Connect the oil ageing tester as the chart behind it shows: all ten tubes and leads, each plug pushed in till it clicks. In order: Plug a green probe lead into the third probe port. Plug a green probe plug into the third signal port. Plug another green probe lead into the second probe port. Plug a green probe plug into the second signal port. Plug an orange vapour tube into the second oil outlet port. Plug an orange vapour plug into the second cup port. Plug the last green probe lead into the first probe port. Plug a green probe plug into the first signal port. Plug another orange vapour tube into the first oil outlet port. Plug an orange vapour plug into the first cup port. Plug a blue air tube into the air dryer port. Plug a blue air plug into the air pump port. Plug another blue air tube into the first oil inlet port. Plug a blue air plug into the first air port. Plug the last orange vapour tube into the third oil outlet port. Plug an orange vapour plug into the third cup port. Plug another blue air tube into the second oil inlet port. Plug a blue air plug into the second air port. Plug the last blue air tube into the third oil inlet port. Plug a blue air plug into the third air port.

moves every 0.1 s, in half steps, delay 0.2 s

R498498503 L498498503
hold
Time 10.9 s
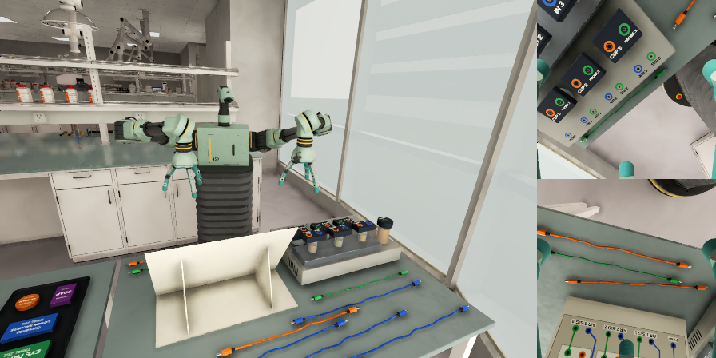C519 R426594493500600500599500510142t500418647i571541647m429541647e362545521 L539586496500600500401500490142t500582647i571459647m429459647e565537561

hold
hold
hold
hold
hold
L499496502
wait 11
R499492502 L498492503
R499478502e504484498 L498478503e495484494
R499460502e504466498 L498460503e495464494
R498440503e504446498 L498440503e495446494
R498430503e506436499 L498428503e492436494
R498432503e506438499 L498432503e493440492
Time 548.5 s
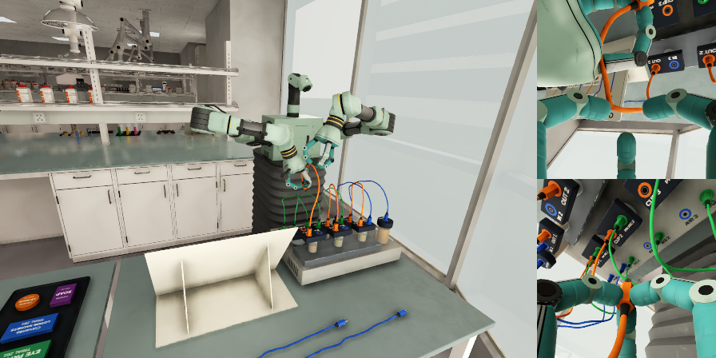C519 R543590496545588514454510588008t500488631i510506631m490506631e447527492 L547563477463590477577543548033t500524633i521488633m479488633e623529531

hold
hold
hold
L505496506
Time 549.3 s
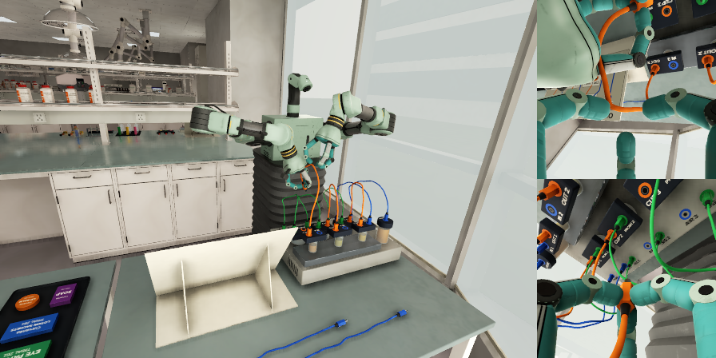C519 R542590496545588514454510588008t500488631i510506631m490506631e447527492 L548562477463590477577543548032t500524633i521488633m480488633e624528531

L544486529508504486500
L542492527513504477500
L538498526517504468500
L533500526521506463500
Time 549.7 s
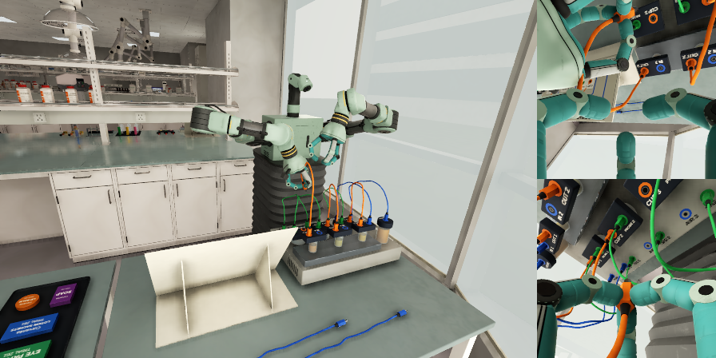C519 R543590496545588514454510588008t500488631i510506631m490506631e447527492 L555561481469593481580537548032t500524633i521488633m480488633e627525534

L532502524522506461500
L529500522520506467500
L525500517514504475500
L516498512508502486500
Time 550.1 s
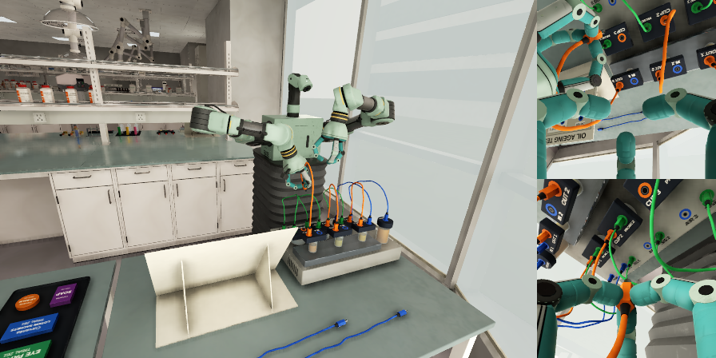C519 R542590496545588514454510588008t500488631i510506631m490506631e447527492 L561561485487599493586514548032t500524633i521488633m480488633e621516534

hold
hold
L502498504
hold
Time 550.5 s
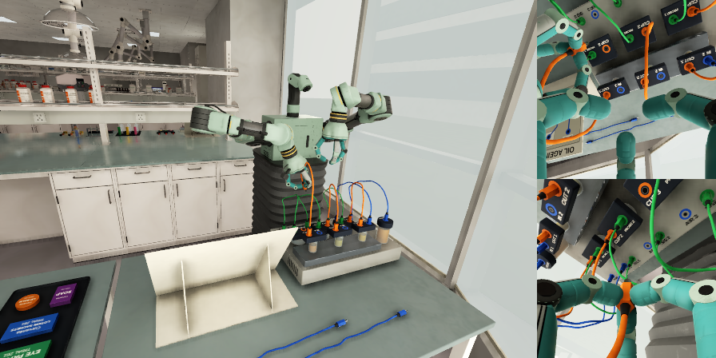C519 R543590496545588514454510588008t500488631i510506631m490506631e447527492 L563562486493600497587507548032t500524633i521488633m480488633e619514535

hold
L511496511t500499499i498500499m501501499
L525496520500502500500t500497499i496502498m504503498
R502500501499504502500 L552492537500504500500t500499499i498501499m502501499
R503504500498510506500e512488497 L575488550500506500500t500500501i500500501m499500501
R502514497497520513500 L592486564499508502500t500501501m498499501
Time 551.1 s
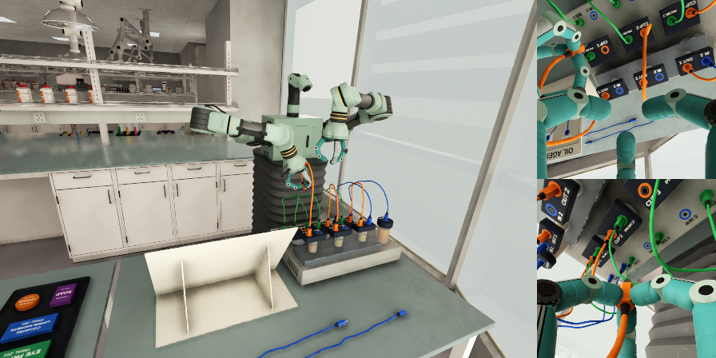C519 R542590496545588514454510588008t500488631i510506631m490506631e447527492 L565561487494600497588507548028t500522632i519489631m482489632e622513536

R503522492497530518500 L600484570499510502500
R502528491497536520500 L602486571499510502500
R500532487496540522500 L596486566500508500500
R500532487495542524500 L577488554500506500500
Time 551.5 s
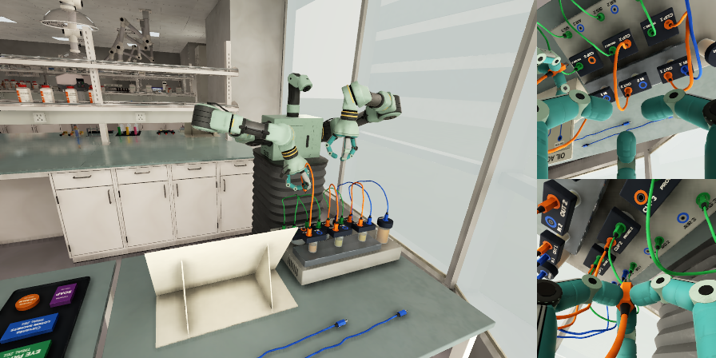C519 R543592494540591508463508593008t500488631i510506631m490506631e451524491 L579560497493600496590508543030t500523633i520489633m480489632e638513546

R499532484495542524500 L555490540
R501532486496542525500t499511494 L532494524500504500500
R499534484496542525500e572480485
R501536486496542525500
